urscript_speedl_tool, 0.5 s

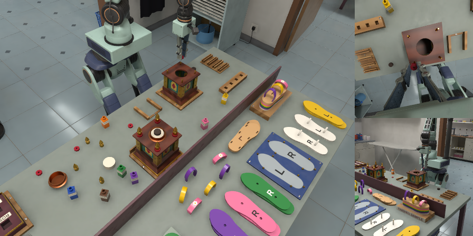R 67 765 1091, 1 100 0, -64 1 -77, 21. Base. Camera 1746, 4 75 66, 100 -6 0

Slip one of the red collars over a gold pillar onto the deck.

speedl(in_tool([-0.001, 0.003, 0.008, 0.00, 0.00, 0.00]), a=5)
rq_move(255)
set_base([0.000, 0.000, 0.000])
